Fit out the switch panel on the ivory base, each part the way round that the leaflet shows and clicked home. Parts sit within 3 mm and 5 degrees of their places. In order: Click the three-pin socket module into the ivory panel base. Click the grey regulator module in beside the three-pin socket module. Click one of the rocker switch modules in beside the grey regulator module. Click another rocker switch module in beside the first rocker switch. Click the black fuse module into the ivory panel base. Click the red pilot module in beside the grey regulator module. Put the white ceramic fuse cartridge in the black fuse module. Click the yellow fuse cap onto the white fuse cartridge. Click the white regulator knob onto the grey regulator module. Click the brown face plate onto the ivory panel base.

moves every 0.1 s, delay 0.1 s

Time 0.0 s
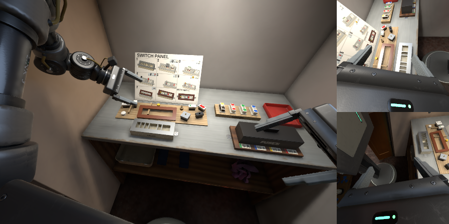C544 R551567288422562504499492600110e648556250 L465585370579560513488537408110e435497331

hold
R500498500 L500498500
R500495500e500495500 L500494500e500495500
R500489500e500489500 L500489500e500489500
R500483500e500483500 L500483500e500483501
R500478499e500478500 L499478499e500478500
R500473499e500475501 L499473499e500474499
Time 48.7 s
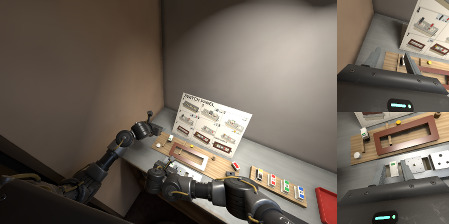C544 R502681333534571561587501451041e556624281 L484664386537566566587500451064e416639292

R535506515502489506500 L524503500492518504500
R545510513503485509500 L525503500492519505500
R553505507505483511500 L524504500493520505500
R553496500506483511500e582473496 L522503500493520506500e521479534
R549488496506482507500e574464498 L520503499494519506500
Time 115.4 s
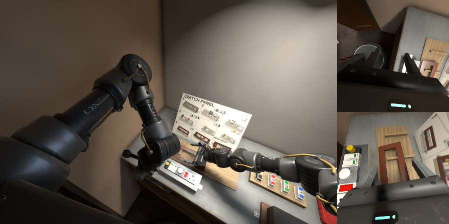C544 R525684351437562546547483587098e604600287 L465655314470594518550500586064e468552343

R500519500
R500511500
R500506499
hold
hold
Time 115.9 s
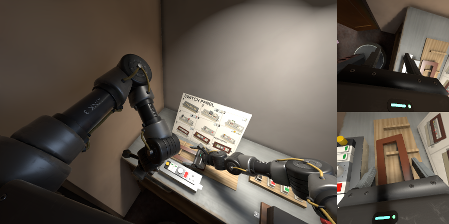C544 R525691351437562546547483587098e601604286 L465655314470594518550500586064e468552343

R500500500500500500460
R500500500500500500460
R500500500500500500460
R500500500500500500490
R500500500500500500490
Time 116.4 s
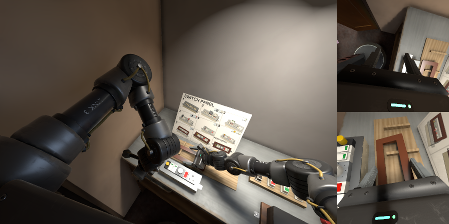C544 R525691351437562546547483587090e601604286 L465655314470594518550500586064e468552343

R500500500500500500490
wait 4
R500490500
R500480499e510484505
R497469495499500501500
R493465486497500503500
R485466474495501504500
R480472462493501504500
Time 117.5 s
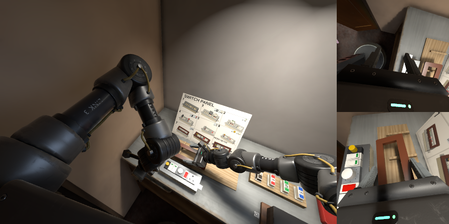C544 R524681349436562545547485587090e606597287 L465655314470594518550500586064e468552343

R476482455493501504500
R476490454493501504500
R479499460495501503500
R484504470496501503500
R490511482
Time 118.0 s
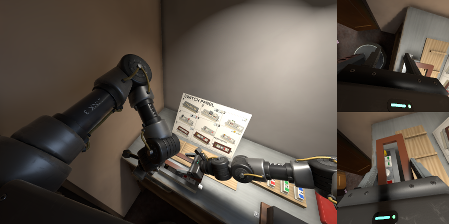C544 R514673329433563540550497587090e612597284 L465655314470594518550500586064e468552343

R495514492e494509499
R499516498e493507500
R500513500e495506500
Re498505498
hold
